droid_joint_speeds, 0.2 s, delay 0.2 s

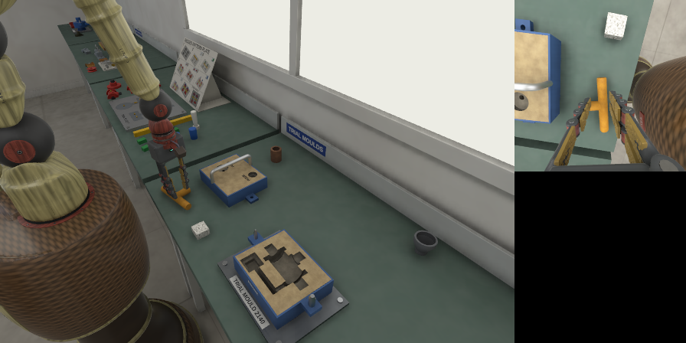R joints 22 3 29 134 -3 14 -102, 321 -121 916, 0 -2 -100, -99 12 0, 39. Torso joints 263. Camera -99 -801 1524, 62 51 -60, 61 -79 -5

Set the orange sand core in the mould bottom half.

[0.04, 0.03, 0.00, -0.02, 0.15, 0.01, -0.19, 0.71, 0.000]
